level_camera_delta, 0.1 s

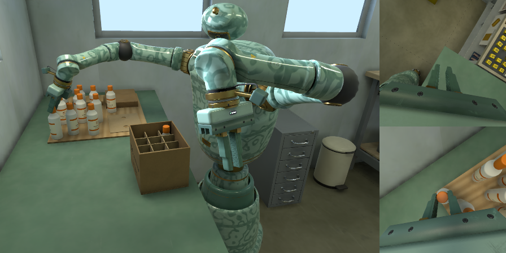R -557 470 1122, -46 89 5, 11 0 99, 25. L 102 323 511, 20 94 -29, -84 1 -54, 16. Base. Camera 617, 2 43 90, 100 -4 0

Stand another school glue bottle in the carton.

R500490500500500500475 L500500500 B500500500
